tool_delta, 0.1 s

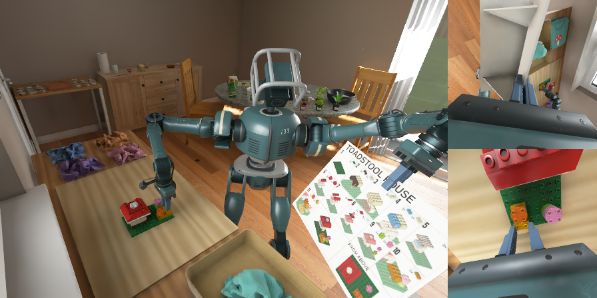R -225 762 809, -1 100 -1, -60 0 80, 24. L 453 398 518, -49 87 -8, -85 -50 -15, 3. Base. Camera 828, 2 50 87, 100 -3 0

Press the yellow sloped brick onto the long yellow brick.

R499500511500499500489 L500502500500500500497 B500500500
